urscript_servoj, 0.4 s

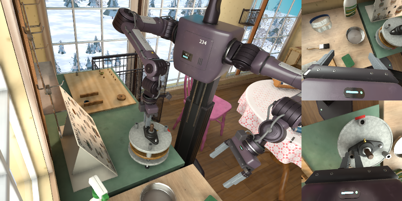R joints 105 10 -115 98 -65 11 -155, 434 1 175, 0 0 -100, 47 88 0, 16. L joints 132 93 -131 106 -60 12 67, 492 394 258, 44 -36 -83, -64 -77 0, 110. Torso joints 863. Base. Camera 1032 481 836, -64 -51 -57, -67 73 11
servoj([1.8253, 0.1759, -2.0108, 1.7147, -1.1404, 0.1884, -2.6991]) # right
rq_move(218) # right
servoj([2.3005, 1.6258, -2.2901, 1.8531, -1.0400, 0.2155, 1.1683]) # left
rq_move(0) # left
set_torso([0.863])
set_base([0.000, 0.000, 0.0000])

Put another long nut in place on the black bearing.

servoj([1.8181, 0.1743, -2.0148, 1.7125, -1.1347, 0.1830, -2.6997]) # right
rq_move(255) # right
servoj([2.3005, 1.6266, -2.2899, 1.8521, -1.0404, 0.2163, 1.1668]) # left
set_base([0.000, 0.000, 0.0002])
